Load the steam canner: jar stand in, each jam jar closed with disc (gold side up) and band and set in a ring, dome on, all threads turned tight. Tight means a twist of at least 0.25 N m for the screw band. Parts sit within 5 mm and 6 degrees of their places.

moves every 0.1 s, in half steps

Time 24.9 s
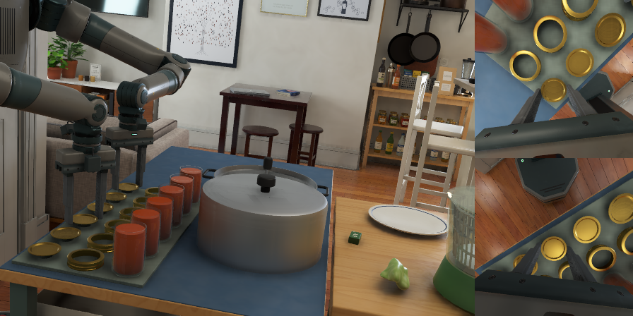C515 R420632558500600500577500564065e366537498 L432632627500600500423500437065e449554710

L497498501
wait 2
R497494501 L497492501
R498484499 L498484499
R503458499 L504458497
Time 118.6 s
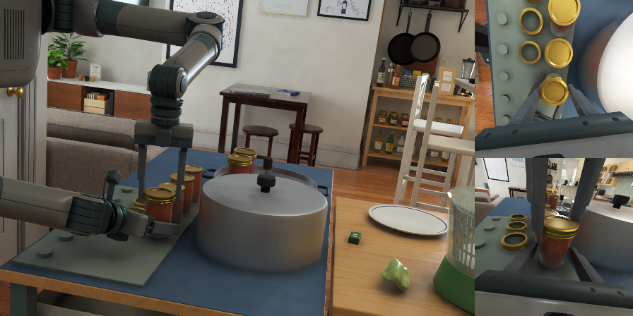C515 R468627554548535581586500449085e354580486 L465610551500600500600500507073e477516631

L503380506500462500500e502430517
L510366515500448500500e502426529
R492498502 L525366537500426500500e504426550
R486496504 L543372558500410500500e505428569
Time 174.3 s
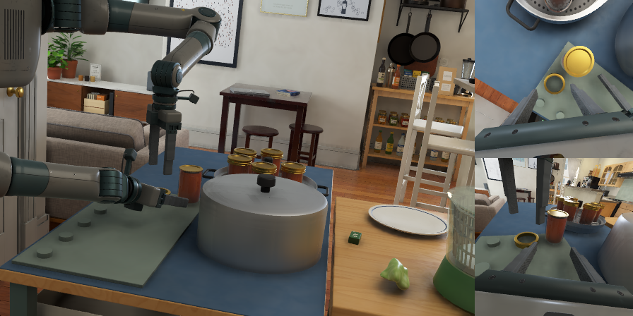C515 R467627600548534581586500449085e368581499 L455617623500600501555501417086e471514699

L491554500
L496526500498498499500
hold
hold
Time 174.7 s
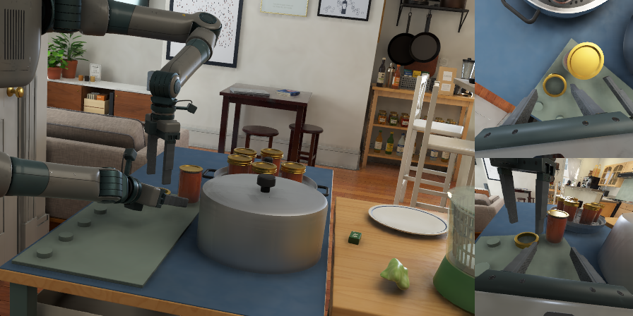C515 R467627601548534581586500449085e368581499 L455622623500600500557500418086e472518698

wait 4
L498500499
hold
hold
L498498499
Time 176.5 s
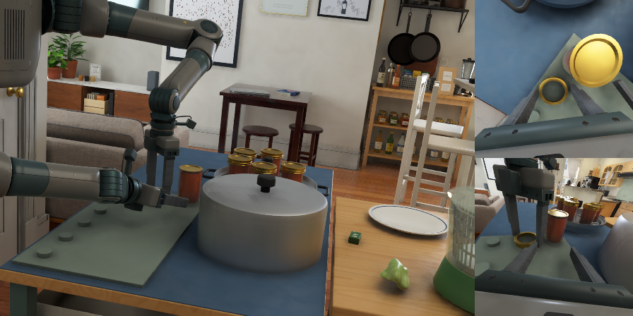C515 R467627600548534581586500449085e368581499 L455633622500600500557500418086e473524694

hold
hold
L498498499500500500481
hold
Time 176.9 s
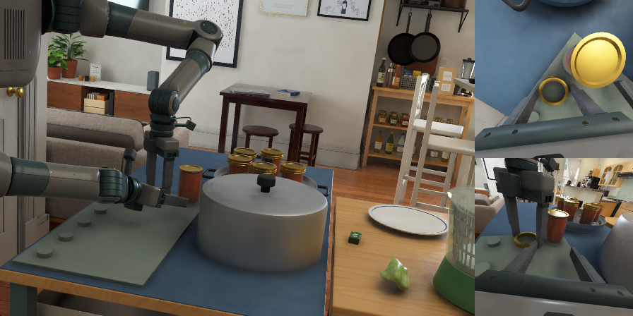C515 R467627601548534581586500449085e368581499 L455634622500600500557500418086e473524694

hold
hold
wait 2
L497494501
R497498501 L497484501
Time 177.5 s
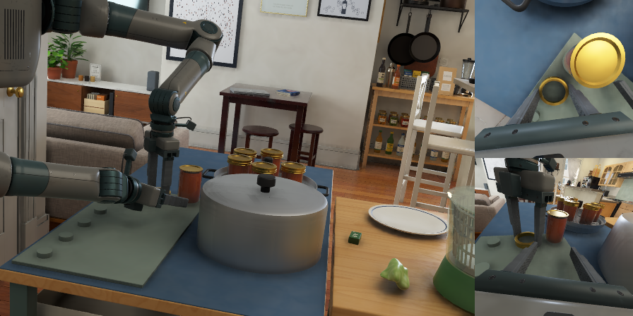C515 R467627600548534581586500449085e368581499 L455634622500600500557500418074e473524694

R503498511 L497460501
R511498525 L496430500
R526498551 L498396499500496500500e494446522
R540496573 L501368498500490500500e492434530
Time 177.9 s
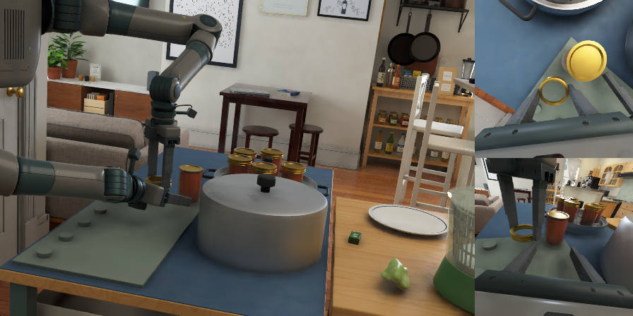C515 R469627604548534581586500449085e370581502 L455625622500600500557500418074e472520697

R549496589 L508352498500476500500e488424530
R549496592 L520352497502462501500
R541498578 L545374493502448501500
R530498558 L571408487502440501500
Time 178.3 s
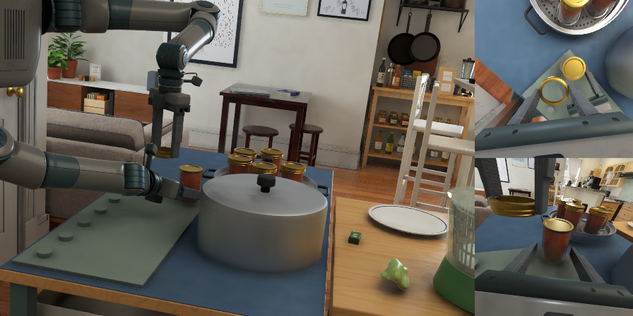C515 R478627619548534581586500449085e379581514 L460601622500600500573500432074e470509702

R518498533 L592462483502438501500
L598508481500442500500
L581536486501454498500
L558540491499466497500
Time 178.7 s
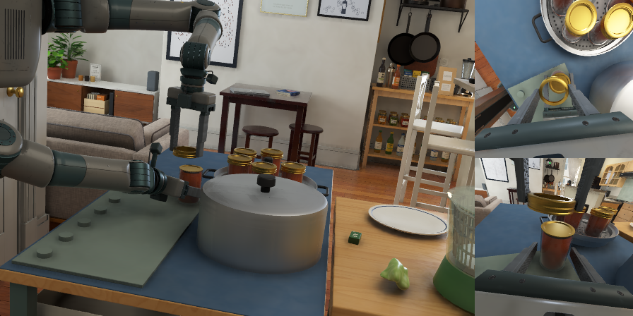C515 R480628622548534581586500449085e381581518 L475601619499600501590501457074e471508701

L532526495499480497500
R496496500500500500471 L513512498
hold
hold
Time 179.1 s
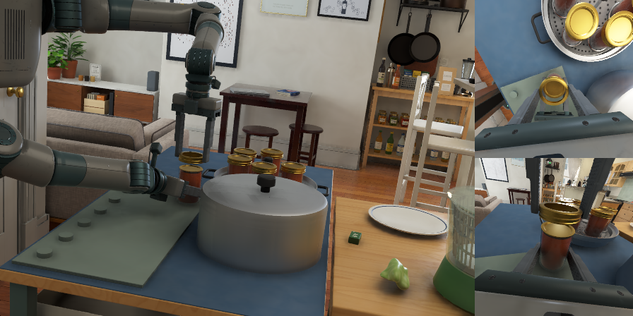C515 R480627622548534581586500449064e382581518 L478604619500600500593500463074e471509700

hold
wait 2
L497504498e503494495
L497510496
L497520496
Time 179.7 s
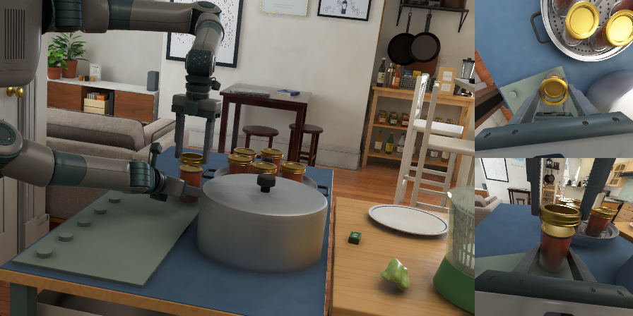C515 R480627622548534581586500449064e381581519 L478604619500600500593500463074e471509699

L497526494
L497530496
L497528498
L497522498
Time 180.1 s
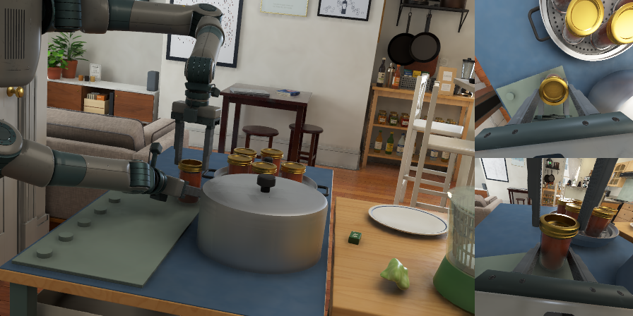C515 R480627622548534581586500449064e381581519 L478610618500600500593500463074e472511697

L497516498498506499500
L498510499498544499500
L498506499500588500500
L498506499500622500500e503494490
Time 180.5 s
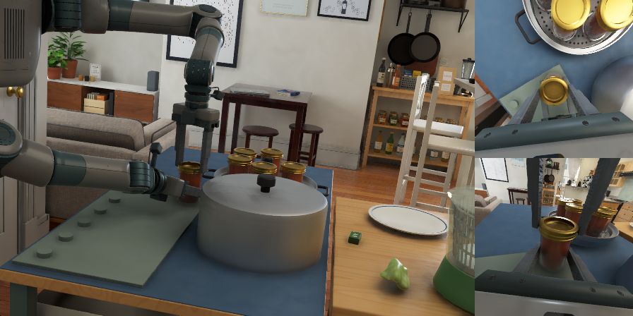C515 R480627622548534581586500449064e381581519 L478611618500600500584500446074e472512697

L498506499500638500500
L498506499498644499500
L498506499498648499500e502494492
L498506499498648499500
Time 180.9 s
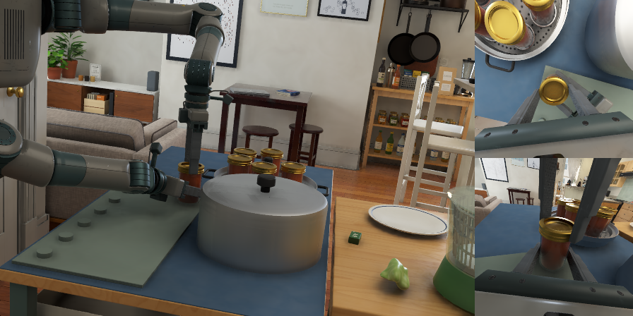C515 R480627622548534581586500449064e382581519 L477611619500600500514500401074e472510697

L498506499498648499500
L498504499498648499500e502494492
L498504499498648499500
L498504499498648499500
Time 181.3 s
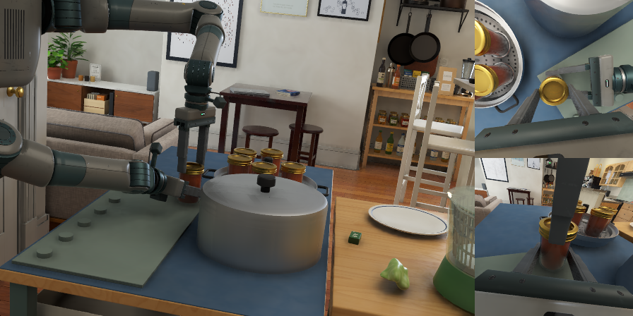C515 R480627622548534581586500449064e382581519 L478611619500600500438500422074e473509696

L499504497498646499500e502496492
L499504497498646499500
L497504496500646500500
L497504498500648500500e503496490
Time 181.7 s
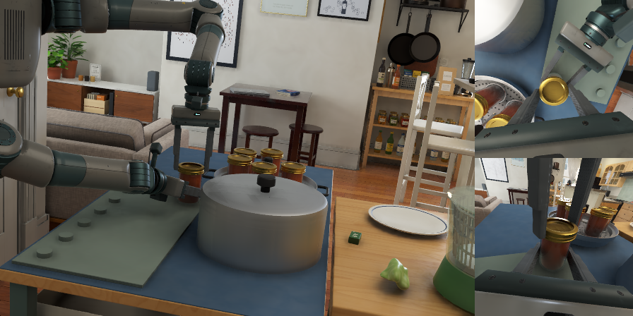C515 R480627622548534581586500449064e382581518 L478611619500600500401500490074e473508695

L497504498500648500500
L497504498498648499500e500510500
L497504498498648499500
L497504498498648499500
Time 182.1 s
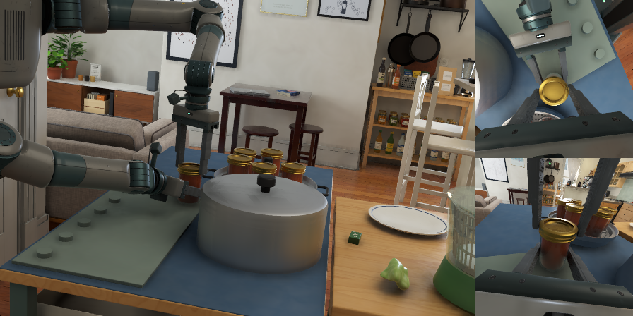C515 R480627622548534581586500449064e382581518 L478612619500600500424500565074e473508695

L497504498500648500500
L497504498500646500500
L497504498500646500500e503498490
L497504498498646499500
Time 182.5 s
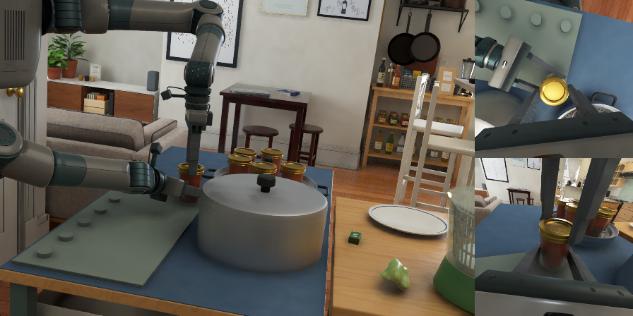C515 R480627622548534581586500449064e382581518 L478612618500600500494500600074e473508695

L497504498498648499500e502492492
L497504498500648500500e502506497
L496502500500648500500
L496502500500648500500
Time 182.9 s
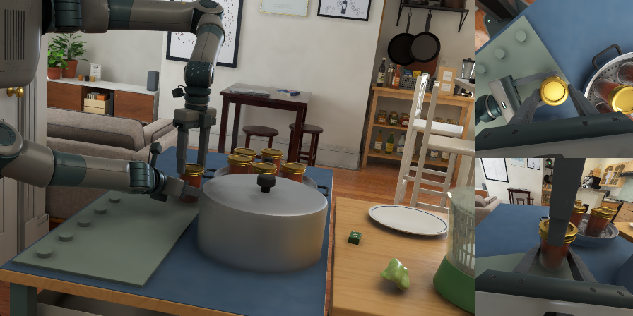C515 R480627622548534581586500449064e382581518 L478612618500600500568500574074e473508695

L497502501500640500500
L497502501500602500500
L497502501500560500500
hold
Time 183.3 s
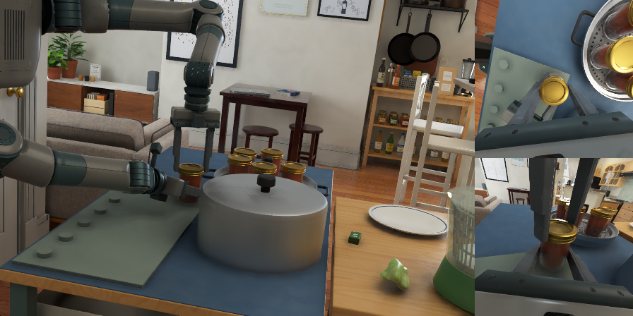C515 R480627622548534581586500449064e382581518 L478612618500600500596500529074e473508695

hold
hold
hold
L497502501500500500510
L497502501500500500508
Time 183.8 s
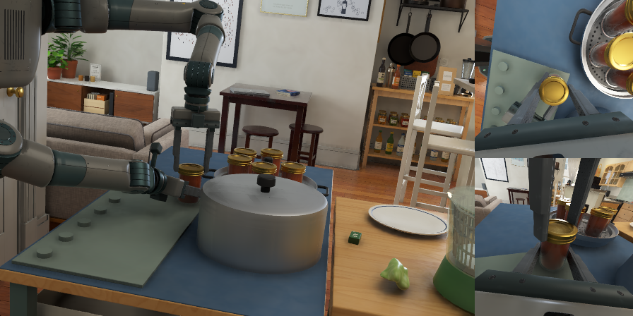C515 R480627622548534581586500449064e382581518 L478612618500600500596500527074e473508695

hold
hold
L497496498500476500500
L497496498500430500500
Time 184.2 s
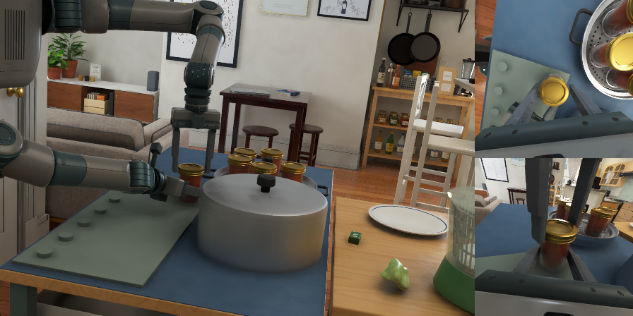C515 R480627622548534581586500449064e382581518 L478613618500600500596500529082e473509695

L497496498500388500500
L497498501500364500500e500508500
L497498501500354500500
L497498501500350500500
